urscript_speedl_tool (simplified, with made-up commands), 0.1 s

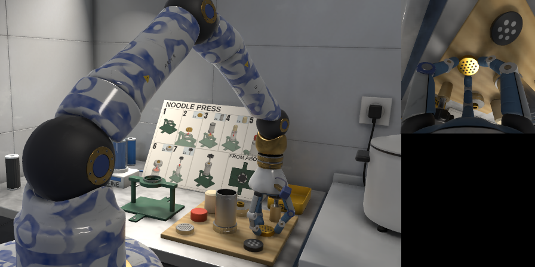R 170 393 870, 0 100 -1, -96 0 28, 42, tips 0 -28 146, 25 14 146, -26 15 146. Base. Camera 1202, 1 19 98, 100 -4 0

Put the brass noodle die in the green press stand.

speedl(in_tool([0.000, 0.000, 0.000, 0.00, 0.00, 0.00]), a=5)
rq_move(213)
set_thumb([0.000, -0.038, -0.010])
set_index([0.011, 0.011, -0.008])
set_middle([-0.027, 0.021, -0.009])
set_base([0.000, 0.000, 0.00])
